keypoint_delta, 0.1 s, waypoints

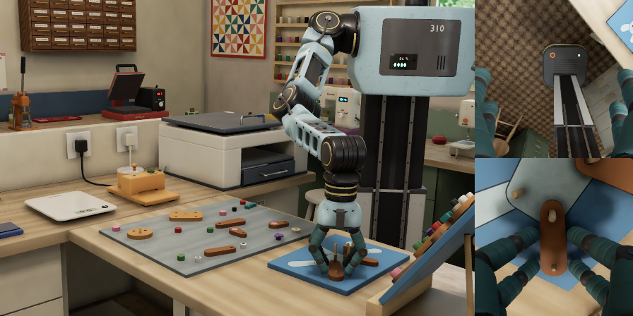R 200 422 1022, 0 100 0, 99 0 -15, 25, tips 19 -21 130, 19 20 130, -19 23 131, -19 -23 131. L 568 41 1171, 0 100 0, -100 0 3, 112, tips 19 66 131, 19 -66 131, -19 -66 131, -19 66 131. Base. Camera 455, 0 21 98, 100 -2 0

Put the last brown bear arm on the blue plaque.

R473458513494500487503500511t500498501i500502501m500501500r500499500 L499499501 B500500500
